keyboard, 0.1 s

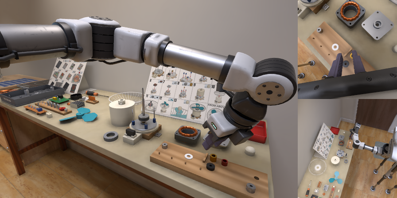R 166 258 377, -19 86 46, 92 0 39, 24. Base. Camera 1140, -1 32 95, 100 3 0

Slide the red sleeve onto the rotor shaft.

> d11 f5 s7 q3
